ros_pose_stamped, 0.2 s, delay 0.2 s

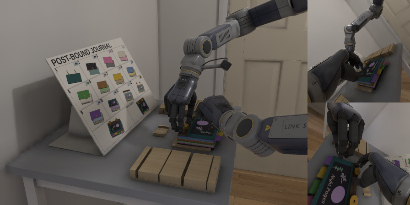R 448 37 54, 0 0 -100, 27 96 -1, 43, tips 15 18 125, 23 76 125, 6 75 125, -10 40 66, -21 40 59. L 369 66 86, 39 -59 -71, -39 59 -71, 13, tips 15 -32 125, 23 -61 125, 6 -60 125, -10 -40 66, -21 -39 60. Base. Camera 280 813 414, 30 -89 -34, -95 -31 -3
right_pose: {position: {x: 0.4484, y: 0.0366, z: 0.0542}, orientation: {x: -0.134, y: -0.991, z: 0.003, w: 0.002}}
right_gripper: {position: 0.0427}
right_thumb: {thumb_x: 0.0147, thumb_y: 0.0180, thumb_z: 0.1246}
right_index: {index_x: 0.0234, index_y: 0.0760, index_z: 0.1255}
right_middle: {middle_x: 0.0062, middle_y: 0.0752, middle_z: 0.1254}
right_ring: {ring_x: -0.0102, ring_y: 0.0399, ring_z: 0.0658}
right_little: {little_x: -0.0212, little_y: 0.0396, little_z: 0.0589}
left_pose: {position: {x: 0.3689, y: 0.0655, z: 0.0857}, orientation: {x: -0.268, y: 0.884, z: -0.367, w: 0.110}}
left_gripper: {position: 0.0131}
left_thumb: {thumb_x: 0.0148, thumb_y: -0.0324, thumb_z: 0.1245}
left_index: {index_x: 0.0234, index_y: -0.0607, index_z: 0.1255}
left_middle: {middle_x: 0.0063, middle_y: -0.0604, middle_z: 0.1251}
left_ring: {ring_x: -0.0098, ring_y: -0.0401, ring_z: 0.0663}
left_little: {little_x: -0.0212, little_y: -0.0393, little_z: 0.0596}
base: {forward: 0.0000, left: 0.0000, turn_left: 0.000}

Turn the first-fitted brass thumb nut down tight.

right_pose: {position: {x: 0.4475, y: 0.0376, z: 0.0563}, orientation: {x: -0.134, y: -0.991, z: 0.001, w: 0.003}}
right_gripper: {position: 0.0417}
right_thumb: {thumb_x: 0.0153, thumb_y: 0.0191, thumb_z: 0.1241}
right_index: {index_x: 0.0234, index_y: 0.0764, index_z: 0.1255}
right_middle: {middle_x: 0.0066, middle_y: 0.0752, middle_z: 0.1252}
right_ring: {ring_x: -0.0104, ring_y: 0.0400, ring_z: 0.0649}
right_little: {little_x: -0.0216, little_y: 0.0396, little_z: 0.0583}
left_pose: {position: {x: 0.3681, y: 0.0680, z: 0.0881}, orientation: {x: -0.268, y: 0.884, z: -0.367, w: 0.110}}
left_gripper: {position: 0.0248}
left_thumb: {thumb_x: 0.0148, thumb_y: -0.0245, thumb_z: 0.1245}
left_index: {index_x: 0.0234, index_y: -0.0687, index_z: 0.1255}
left_middle: {middle_x: 0.0063, middle_y: -0.0693, middle_z: 0.1251}
left_ring: {ring_x: -0.0099, ring_y: -0.0402, ring_z: 0.0656}
left_little: {little_x: -0.0208, little_y: -0.0390, little_z: 0.0603}
